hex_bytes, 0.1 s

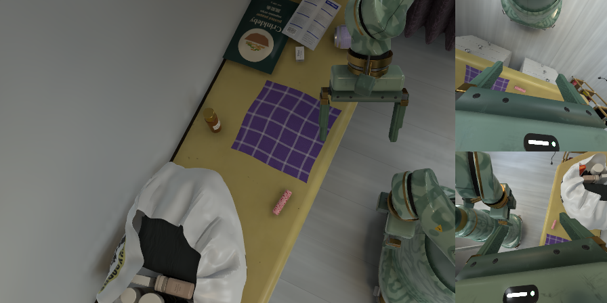R 108 802 281, -9 78 -62, -100 -8 4, 110. L 189 995 165, 0 100 0, -28 0 -96, 110. Base. Camera 1890, -15 94 30, 99 15 0

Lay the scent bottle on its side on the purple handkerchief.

7657DE7C583676B804000800800800800800800000800800800
